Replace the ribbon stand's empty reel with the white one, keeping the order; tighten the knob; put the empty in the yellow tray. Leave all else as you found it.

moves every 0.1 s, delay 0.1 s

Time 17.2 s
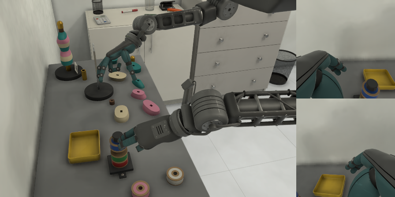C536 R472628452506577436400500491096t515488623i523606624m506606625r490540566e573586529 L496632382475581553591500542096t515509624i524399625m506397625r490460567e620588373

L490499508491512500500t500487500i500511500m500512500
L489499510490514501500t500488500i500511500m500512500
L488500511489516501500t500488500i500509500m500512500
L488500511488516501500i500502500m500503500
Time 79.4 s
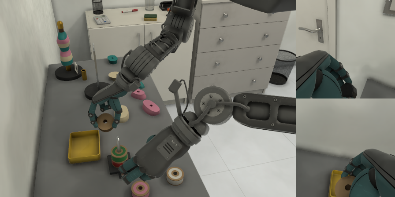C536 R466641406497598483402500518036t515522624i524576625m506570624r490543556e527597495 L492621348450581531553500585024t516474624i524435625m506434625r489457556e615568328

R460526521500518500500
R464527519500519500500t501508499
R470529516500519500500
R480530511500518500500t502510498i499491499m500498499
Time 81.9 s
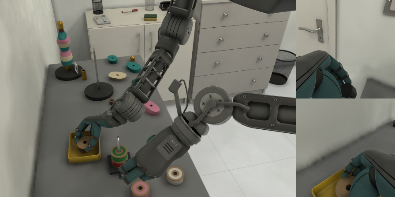C536 R445671414458581458430500571034t515523624i524575625m506569624r490543556e524596487 L492621348450581531553500585025t514474624i523435625m506433625r489457556e615568328

R500502500
hold
hold
hold
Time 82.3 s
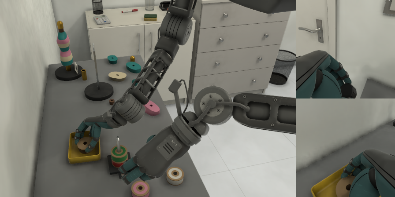C536 R444672414458581458430500571034t515523624i524575625m506569624r490543556e524596486 L492621348450581531553500585025t514474624i523435625m506433625r489457556e615568328

R500502500t501505500i499496500m500499500
R500503500t500499500i500500501m500500501
Rt500498500i500502500m500502500
R500501500t500496500i500504500m500504500
R499500501t500489500i500510499m500513500r500499502 Lt503473490
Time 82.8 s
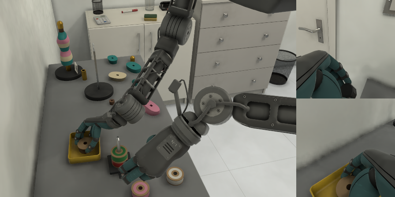C536 R444673414458581459430500571036t515522624i524576626m506569625r490543556e524596486 L492621348450581531553500585025t514474624i523435625m506433625r489457556e615568328

Rt500486500i500513499m500519500r500498506
Ri499507500m500519500r500497507
Ri499501500m500515500r500498506
Rr500499505
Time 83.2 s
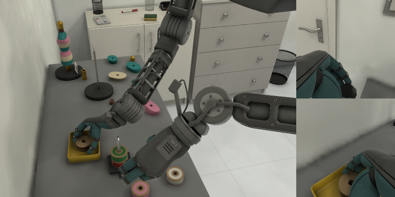C536 R444673414458581459430500571060t515511624i524587625m506583624r490541559e523596486 L492621348450581531553500585025t515474624i523435625m506433625r489457556e615568328

Rm500498501
Rm500493501
hold
hold
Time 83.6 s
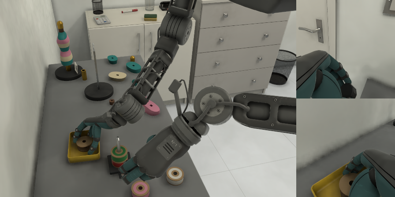C536 R444673414458581459430500571066t515507624i524586625m506590625r490540566e523596486 L492621348450581531553500585025t515474624i523435625m506433625r489457556e615568328

hold
hold
R500499500
R499498501
R498498502
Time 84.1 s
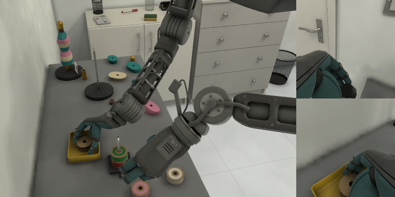C536 R444673414458581458430500571065t515507624i524586625m506587626r490540566e524596486 L492621348450581531553500585025t515474624i523435625m506433625r489457556e615568328

R497498502
R496499502
R496499502
R497499502 Lt504473491
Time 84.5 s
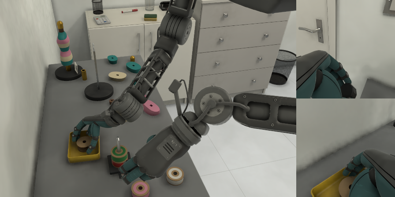C536 R443672415458581459430500571065t515507624i524586625m506587626r490540566e523596487 L492621348450581531553500585025t515474624i523435625m506433625r489457556e615568328

hold
R500500500
hold
hold
R500492500t500504500i500498500m500498500
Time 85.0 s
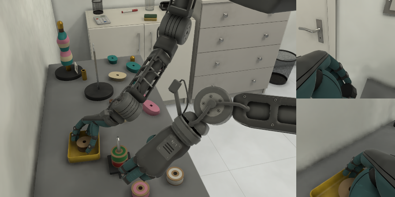C536 R442672415458581459430500571065t515507624i524586625m506587626r490540566e523596487 L492621348450581531553500585025t516474624i523435625m506434625r489457556e615568328

R500483500t500508500i500496500m500496499r500501498e501501509
R500473501t500501500i500499500m500499500r500500501e502502513
R499468501r500500501e503502513
R500464500e504502513
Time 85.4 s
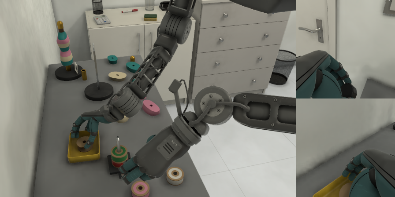C536 R442666415458581458430500571057t515512624i523584625m506584625r490540565e523596490 L492621348450581531553500585025t516474624i523435625m506434625r489457556e615568328

R501461499500498500500i500501500
R504458499500492500500t500499500
R510457497499486501500
R522464494499483501500
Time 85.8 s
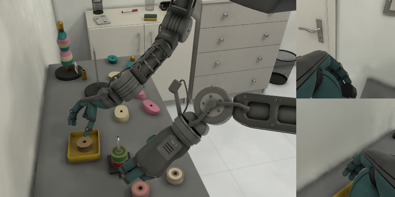C536 R443651415460581457427500568061t515509624i524585625m506585625r490540566e525597496 L492621348450581531553500585025t516474624i523435625m506434625r489457556e615568328

R535473489499481501500e507500529
R545485485499482500500e509499525
R549494484498483500500e512499521
R552500482498484500500e514500516 Lt502473491
